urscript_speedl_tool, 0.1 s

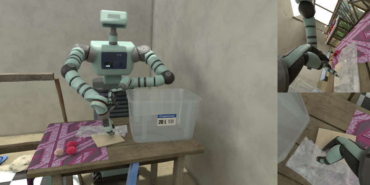R -135 470 979, 21 63 75, 11 75 -66, 10, tips 13 23 105, 13 55 105, 5 36 62. L -164 350 1119, -9 81 -58, 61 51 61, 0, tips 12 -37 103, 18 -43 106, 3 -41 105. Camera 1109, 0 24 97, 100 -2 0

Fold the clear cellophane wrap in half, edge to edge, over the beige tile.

speedl(in_tool([0.022, 0.053, -0.046, -0.07, 0.06, 0.00]), a=5) # right
rq_move(226) # right
set_thumb([0.000, 0.000, 0.000]) # right
set_index([0.000, 0.000, 0.000]) # right
set_middle([0.000, 0.000, 0.000]) # right
speedl(in_tool([0.000, 0.000, 0.000, 0.00, 0.00, 0.00]), a=5) # left
rq_move(255) # left
set_thumb([0.000, 0.000, 0.000]) # left
set_index([0.000, 0.000, 0.000]) # left
set_middle([0.000, 0.000, 0.000]) # left
